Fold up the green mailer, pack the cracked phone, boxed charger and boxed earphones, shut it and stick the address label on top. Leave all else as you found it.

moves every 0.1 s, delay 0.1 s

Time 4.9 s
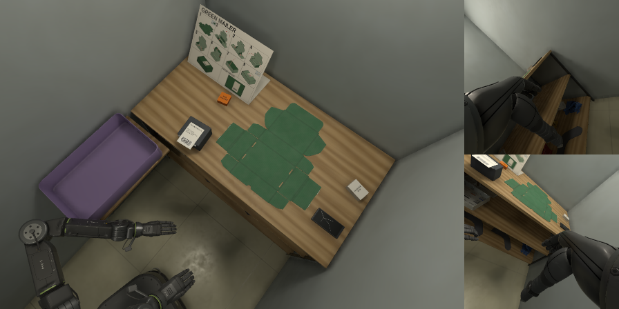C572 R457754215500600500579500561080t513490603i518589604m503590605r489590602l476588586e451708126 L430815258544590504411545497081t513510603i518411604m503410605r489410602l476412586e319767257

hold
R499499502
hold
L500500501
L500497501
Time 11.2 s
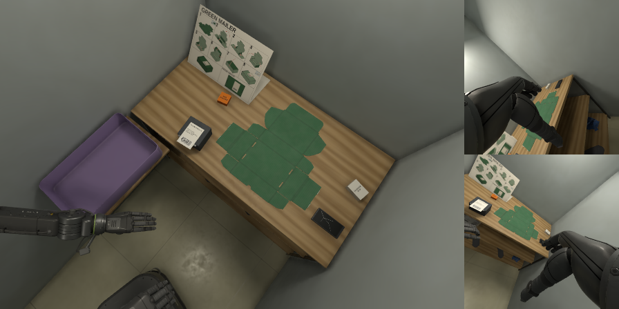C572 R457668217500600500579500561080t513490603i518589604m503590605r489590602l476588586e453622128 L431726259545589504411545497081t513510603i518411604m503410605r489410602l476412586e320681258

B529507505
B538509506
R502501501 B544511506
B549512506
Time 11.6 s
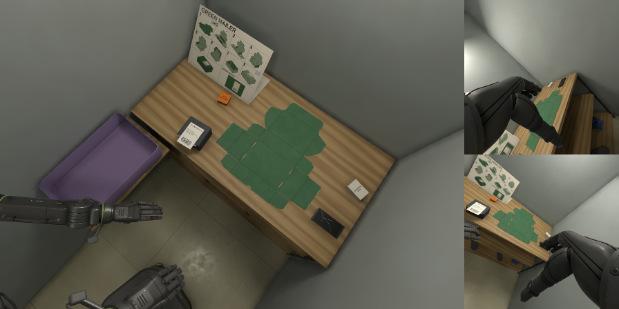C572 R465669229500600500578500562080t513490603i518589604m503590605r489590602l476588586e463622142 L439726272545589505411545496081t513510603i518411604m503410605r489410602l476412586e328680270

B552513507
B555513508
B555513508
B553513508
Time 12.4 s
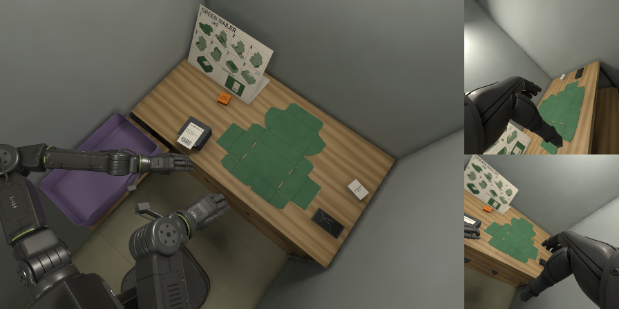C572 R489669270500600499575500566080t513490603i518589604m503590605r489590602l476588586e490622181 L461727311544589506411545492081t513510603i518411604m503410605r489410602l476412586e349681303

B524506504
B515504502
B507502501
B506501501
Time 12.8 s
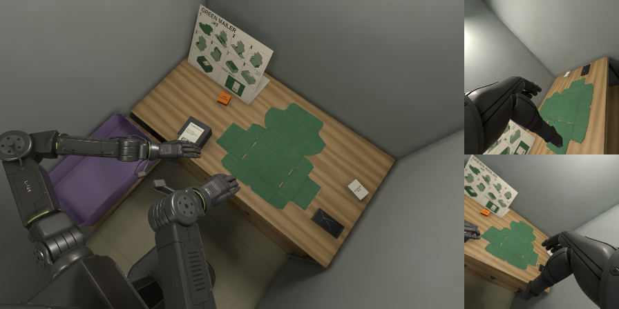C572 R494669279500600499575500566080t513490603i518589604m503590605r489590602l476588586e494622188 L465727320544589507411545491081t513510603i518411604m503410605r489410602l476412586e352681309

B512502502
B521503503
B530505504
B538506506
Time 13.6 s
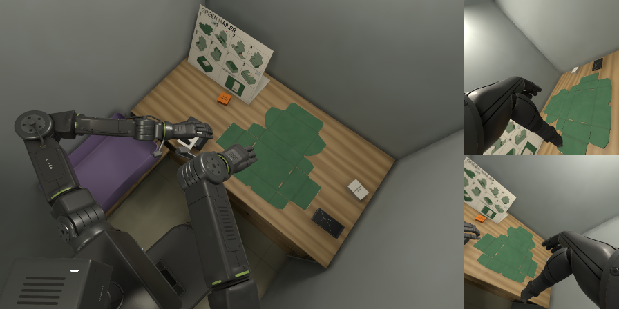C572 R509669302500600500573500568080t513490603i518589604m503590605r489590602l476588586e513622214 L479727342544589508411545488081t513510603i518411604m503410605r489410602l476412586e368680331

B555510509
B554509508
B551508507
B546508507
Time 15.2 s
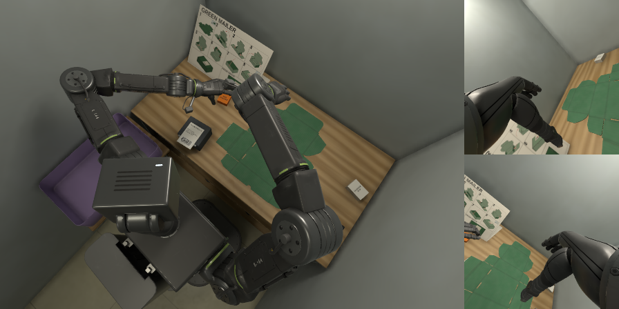C572 R531669341500600499570500572080t513490603i518589604m503590605r489590602l476588586e537622251 L499727380544589510412545484081t513510603i518411604m503410605r489410602l476412586e388681362

hold
hold
Li499500500m500508500r500503501
Li497500500m500529494r500520500l501510505
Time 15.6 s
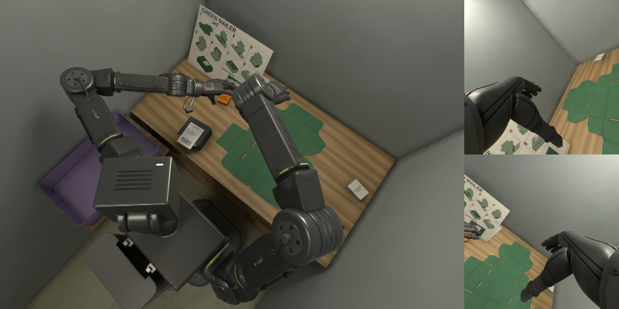C572 R530669341500600500570500572080t513490603i518589604m503590605r489590602l476588586e537622251 L499726379544589510412545484081t513510603i518411604m503411605r489410602l476412586e388681362

Li496500500m501547476r501549484l504536503
Li496500500m502542464r502551462l506553484
Lm502523467r502533458l505543462
L500499498l502519464
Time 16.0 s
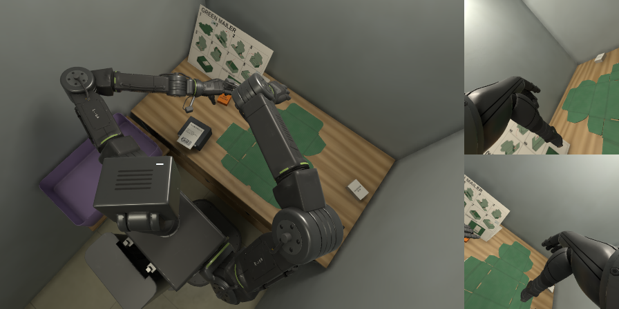C572 R531669341500600500570500572080t513490603i518589604m503590605r489590602l476588586e537622251 L499727380544589510412545484062t513510603i513411604m505460577r491463577l481459582e387681362

Lm500502493l500501480
Lm500500496l500498494
Lm500500497r500499496l500500496
Ri499500500m500492500r500497501
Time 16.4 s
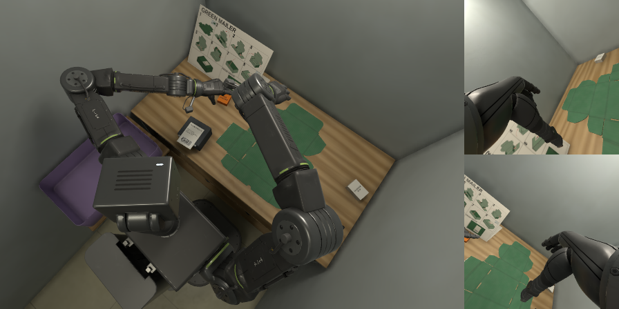C572 R531669341500600500570500572080t513490603i518589604m503590605r489590602l476588586e537622251 L499727380544589510412545484060t513511603i513412604m505463563r492467559l482467552e388681362

Ri497500500m500471494r500480500l501490505
Ri496500500m501453476r501451484l504464503 Lr500500499
Ri496500500m502458464r502449462l506447484
Rm502477467r502467457l505457462
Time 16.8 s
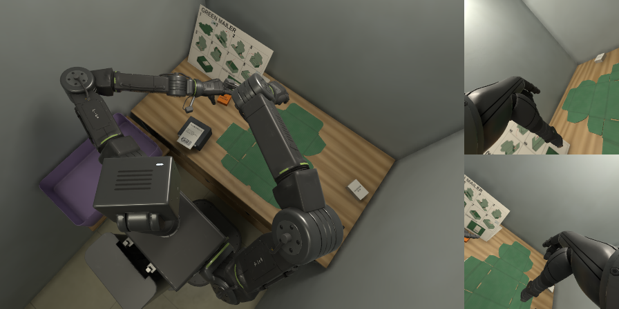C572 R531669341500600500570500572064t513490603i514589604m504544584r490543587l480551589e537622251 L499727380544589510412545484060t513511603i513412604m505463563r492466556l482468550e388681362

Rr501490472l502481463
Rm500498493l500498479
Rm500499495r500500497l500501495
Rm500500497l501500498
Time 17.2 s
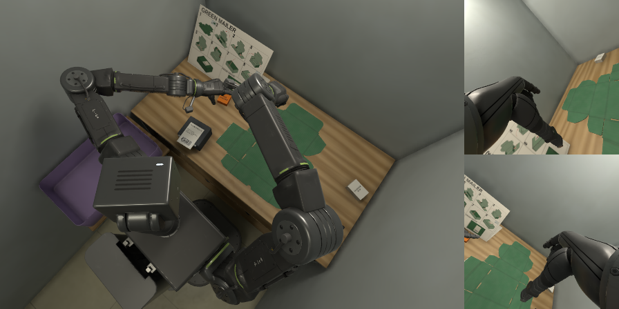C572 R531669341500600500570500572060t513489603i513588604m505536564r491533559l482532552e537622251 L499727380544589510412545484060t513511603i513412604m505463563r492466556l482468550e388681362

Rr500501497 Le504491501
Rr500501497 Le505484501
Rl500500499 Le506479501
Le507479501
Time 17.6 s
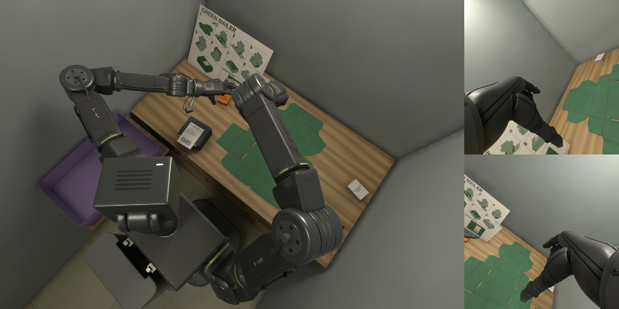C572 R531669341500600500570500572060t513489603i513588604m505537563r491534556l482532551e537622251 L499727380544589510412545484060t513511603i513412604m505463563r492466556l482468550e389677362

Le507481501
hold
hold
hold
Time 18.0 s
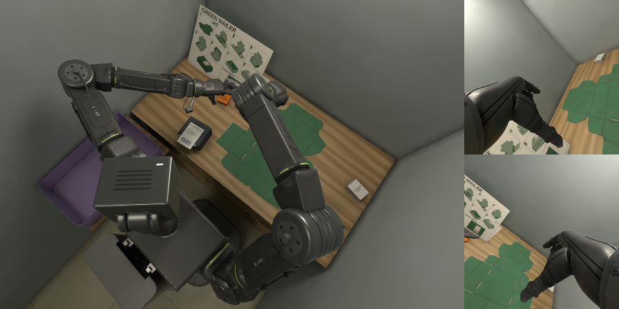C572 R531669341500600500570500572060t513489603i513588604m505537563r491534556l482532550e537622251 L499727380544589510412545484060t513511603i513412604m505463563r492466556l482468550e390672362

hold
R502508495501499500500t500502501i500498501 L495506494500501500500t500499500i500499500
R504519492t500507501i500493500 L489514488500502501500
R508537486502497499500t500510499i500488494e521510494 L479527478500503502500
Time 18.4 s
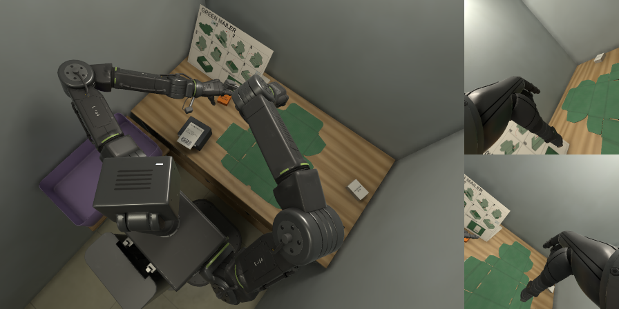C572 R531671340500600500569500572057t513491604i513584605m505537563r491534556l482532550e539622250 L497729378544589510412545485059t513510603i513412604m505463563r492466556l482468550e389674361

R511551483503496498500t500512494i500488489e527513493 L473536471500505502500
R516561483504495498500i500489487e528515494 L475537469500505502500
R520565487504494498500i500497494e524515499 L481532472500506502500
R523567492504493498500i500497496e522517505 L486528475500505503500
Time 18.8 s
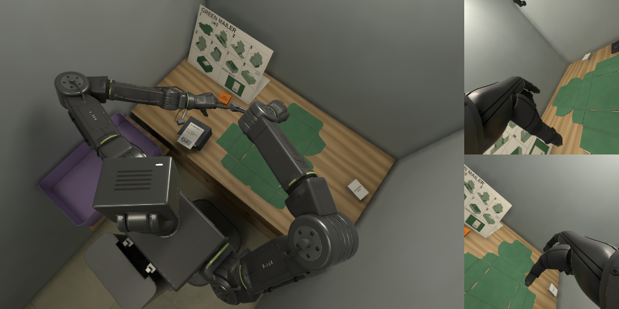C572 R536691336503600504565495576031t514509605i513569593m505537563r491534556l482532550e547627248 L489741369542590508410543490060t513510603i513412604m505463563r492466556l482468550e382683357

R525566496504493498500t499496490 L489528476500506503500
R526562500504493498500t499500488e526528512 L494533473500507504500
R526557503504494498500e532537513 L499538468500509504500
R528556506505494497500t500504494e540549512 L511540466500510505500e504570492
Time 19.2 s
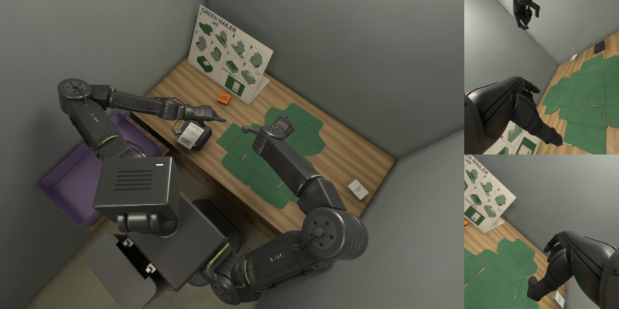C572 R545712336504599509559490580032t513507594i513568591m505537563r491534556l482532550e556635251 L487752361539592505408539497060t513510603i513412604m505463563r492466556l482468550e380693356

R531557509505493497500t500502500i500498500e543558509 L529537464500513506500e521582494
R534559511506492497500t500508500i501492499m500500498r500500498l500501498e543567505 L542529468500514506500
R536561512507492497500t500501500i500499500m500500499r500500499l500501500e539573500 L545518475500513505500
R530550508506494497500t500500498i500503500m500499500r500500501e530562496 L534509485500509503500
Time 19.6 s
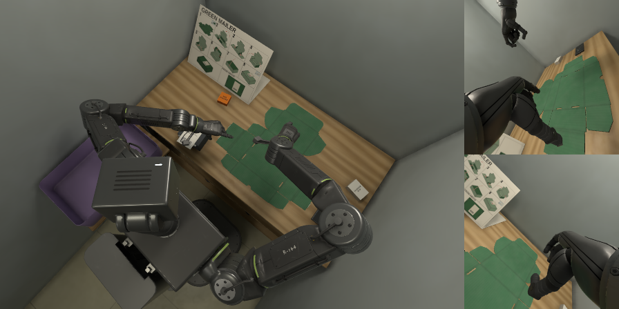C572 R556732341506599515551484585025t513513592i514563591m505537561r491534555l482533549e570656254 L498763351534594499406533510060t513510603i513412604m505463563r492466556l482468550e389719354

R518530503m500500501r500500501l500500501e517540496
hold
L499498498
hold
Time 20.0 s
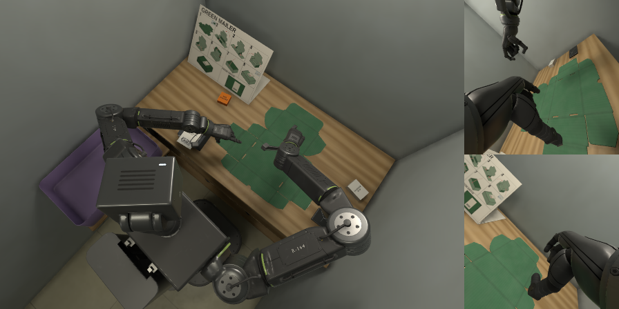C572 R560740342507598519548480586029t513510591i513568591m505537562r491534556l482533550e575666252 L503764349532595498406532514060t513510603i513412604m505463563r492466556l482468550e393724355

hold
hold
hold
R501498498 L500500499
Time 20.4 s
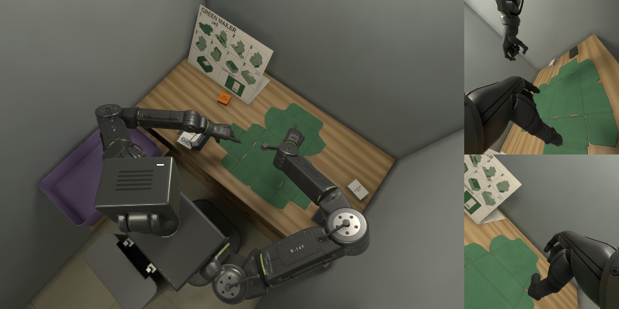C572 R561740342508598519548480585029t513510591i513568591m505537562r491534556l482533550e575666252 L503764349532595498406532514060t513510603i513412604m505463563r492466556l482468550e393724355

hold
hold
L500500499
hold
hold
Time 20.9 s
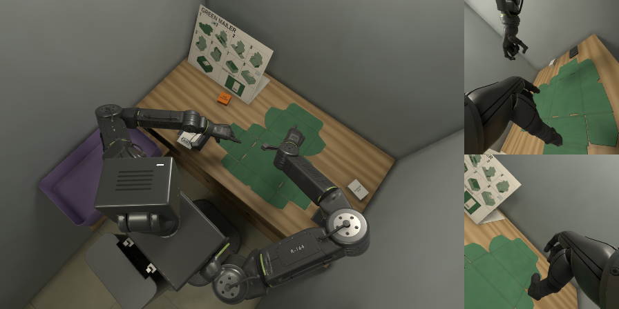C572 R561740342508598519548480585029t513510591i513568591m505537562r491534556l482533550e575666252 L503764349532595498406532514060t513510603i513412604m505463563r492466556l482468550e393724355

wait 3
R507521495503495498500e510526492 L511502496500502501500
R512540490506491497500e518552480 L522504494500504502500
R511543484506491497500e519558473 L525504494500505502500
R505532480505494498500 L522502495
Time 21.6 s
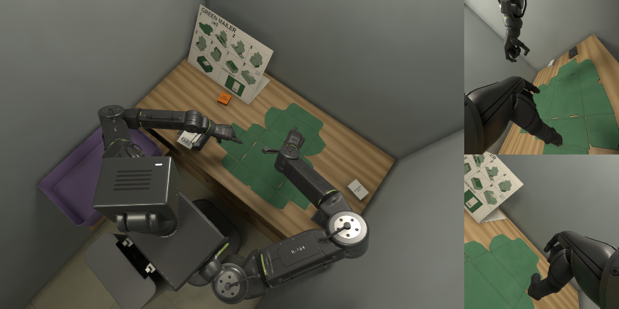C572 R563747340509597523542476587029t513510591i513568591m505537562r491534556l482533550e579678247 L507765348531595497406531516060t513510603i513412604m505463563r492466556l482468550e399729355

R497520479504495498500e508532476 L515500496501503501500e513508502
R491515479503496498500e507537473 L512500496e516509501
R487514481503495499500e503564462 L511500497500502501500
R488513481503496499500e493593450 L512501497500502501500
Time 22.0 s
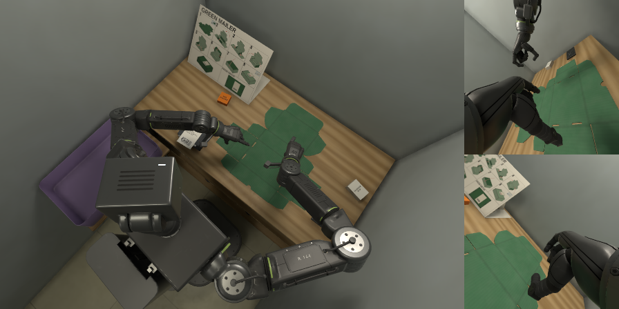C572 R562755334509596527536471589029t513510591i513568591m505537562r491534556l482533550e582692238 L513766347530595496407530520060t513510603i513412604m505463563r492466556l482468550e405732356

R492511478503497499500e477608444 L514501497500503501500
R494509474503498498500e459610445 L514501497
R493507472502498498500e441605452 L514500497500502501500
R493508471502499498500e428595460 L513501497500502501500
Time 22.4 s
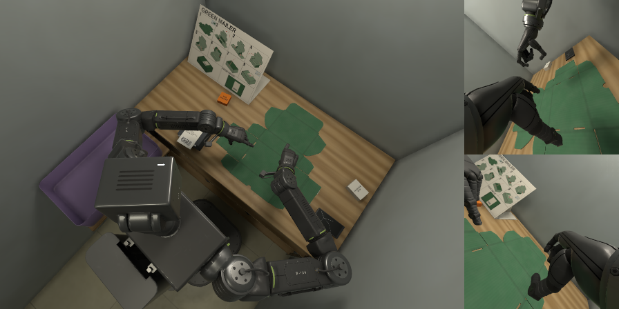C572 R558758328508595531531468590029t513510591i513568591m505537562r491534556l482533550e571728220 L518766347528596495407529522060t513510603i513412604m505463563r492466556l482468550e410734356

R490509467502499498500e414585466 L518501497500504501500
R482511456502498498500e400573462 L535504496500507503500
R475512444502498498500e401551452 L549505493500509504500
R470511437503498498500e414525442 L548505492501509504500
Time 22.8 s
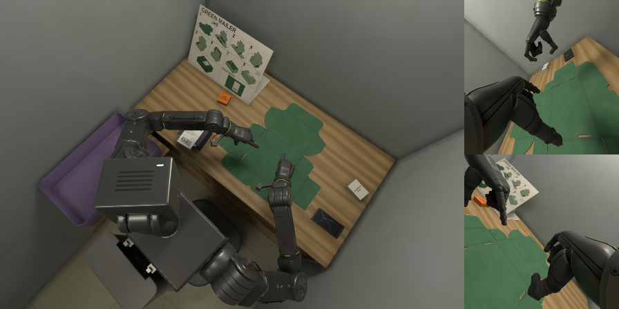C572 R552761316509594533528466590029t513510591i513568591m505537562r491534556l482533550e541754207 L526768346526596493408527527060t513510603i513412604m505463563r492466556l482468550e423737357

R470509440503498498500e433504440 L536504492501507503500
R473506452502498498500e453493450 L520502495
R479503467501498499500e470491465 L508500497500502500500
R487501483
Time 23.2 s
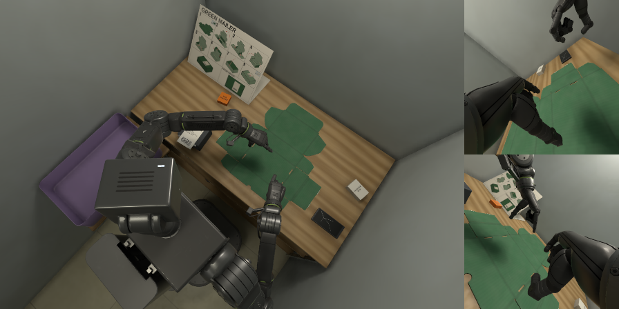C572 R544764297510593536525462589029t513510591i513568591m505537562r491534556l482533550e522753189 L538769343521597492409523535060t513510603i513412604m505463563r492466556l482468550e434738356

hold
hold
hold
hold
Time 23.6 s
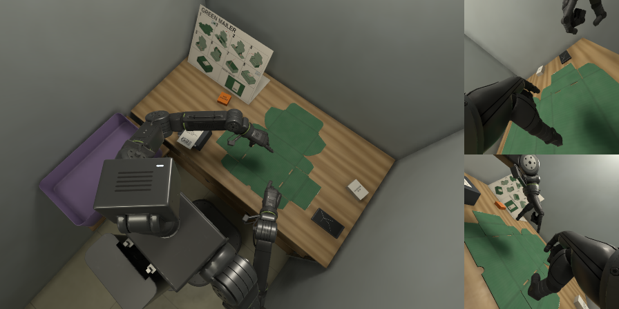C572 R542764294510593536524462589029t513510591i513568591m505537562r491534556l482533550e521753187 L538769343522597491409523535060t513510603i513412604m505463563r492466556l482468550e434738356

hold
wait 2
R498500499 L498499500
hold
hold
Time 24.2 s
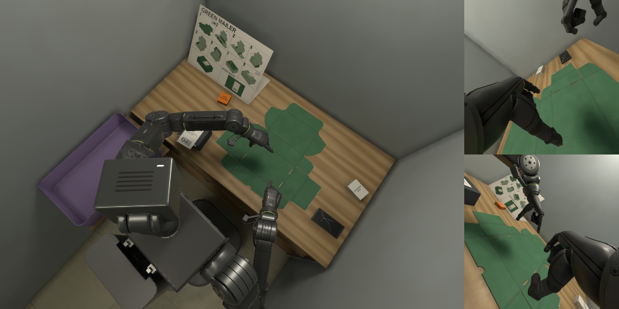C572 R541764294510593536524462589029t513510591i513568591m505537562r491534556l482533550e520753187 L538769343522597491409523535060t513510603i513412604m505463563r492466556l482468550e434738356

hold
hold
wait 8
L500507500501500502500
L501517501502500505500
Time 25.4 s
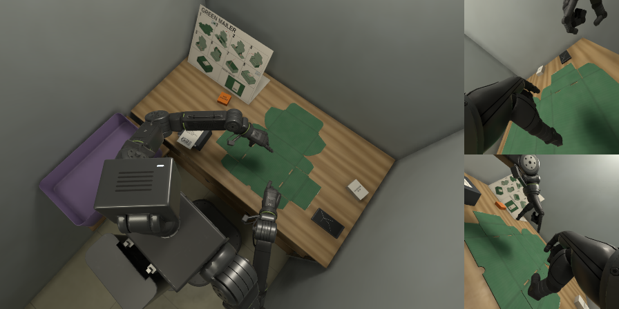C572 R541764294510593536524462589029t513510591i513568591m505537562r491534556l482533550e520753187 L538770343521597492409523535060t513510603i513412604m505463563r492466556l482468550e434738356

L502533502504500509500
L503546503505500512500
L503554504506500514500
L503556504506500514500
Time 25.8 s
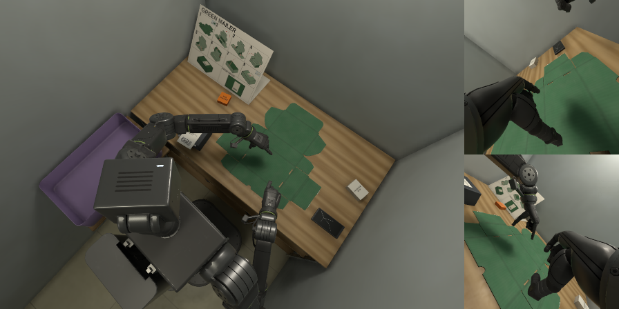C572 R541764294510593536524462589029t513510591i513568591m505537562r491534556l482533550e520753187 L539784345509600496407510536060t513510603i513412604m505463563r492466556l482468550e440740354

L502548503504499510500
L500537501
L499525500
L499517499501500500500
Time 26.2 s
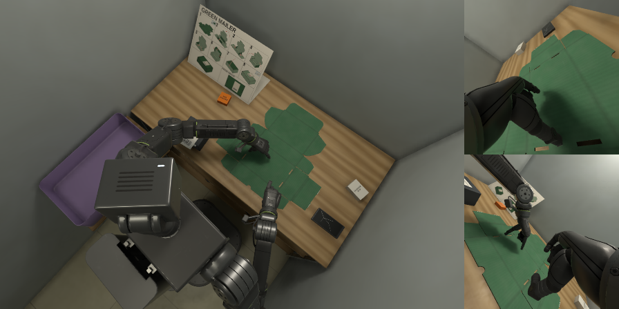C572 R541764294510593536524462589029t513510591i513568591m505537562r491534556l482533550e520753187 L539798346500600499407500536060t513510603i513412604m505463563r492466556l482468550e445742350

L499513499
L499511500
hold
L498508500i500501500
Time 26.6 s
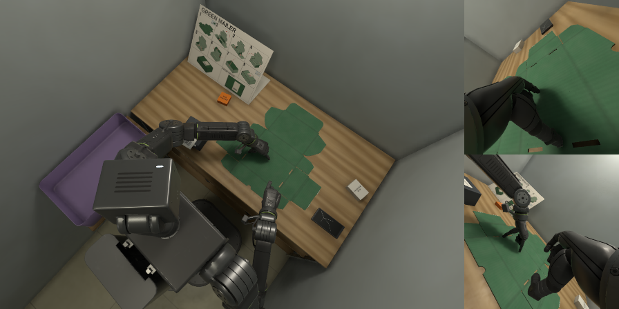C572 R541764294510593537524462589029t513510591i513568591m505537562r491534556l482533550e520753187 L539800346500600500407500536061t513511603i512411604m505463563r492466556l482468550e446743349

hold
Lt500498501
hold
Lt500497501
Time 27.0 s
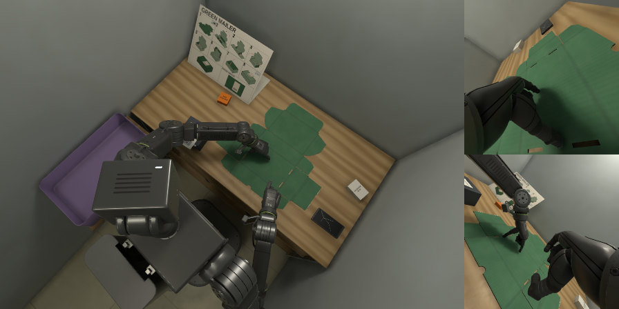C572 R541764294510593536524462589029t513510591i513568591m505537562r491534556l482533550e520753187 L539801346501600500407501536061t513511603i512411603m505463563r492466556l482468550e446743349

hold
L498509500i501502501
L498511500
L498513500t500496501
Li501503501
Li501503501
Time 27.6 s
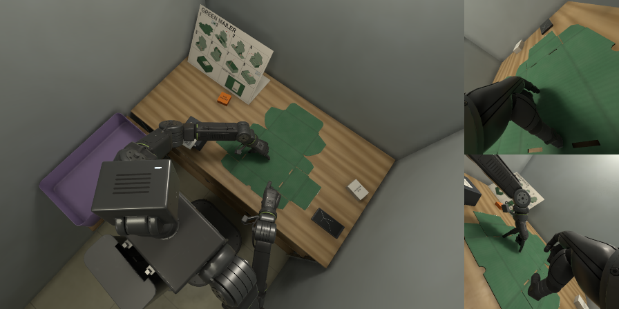C572 R541764294510593537524462589029t513510591i513568591m505537562r491534556l482533550e520753187 L539801346501600500407501536061t512511603i512411604m505463563r492466556l482468550e446743349

Lt501495501i501504501
Lt501494501i501505501
Li501506502
Li502508502
Li502510503
Li502511503
Li501513504
Li501514504
